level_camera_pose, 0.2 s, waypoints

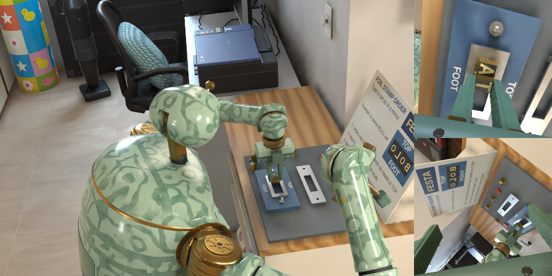R 263 774 987, 30 66 69, -56 71 -44, 110. L 110 1036 1354, 0 100 -1, 99 0 12, 20. Camera 1096, -5 54 84, 100 10 0
R566693497530566569444571456110 L527759588500600499599500512020

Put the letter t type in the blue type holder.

L527760588500600499599500512000
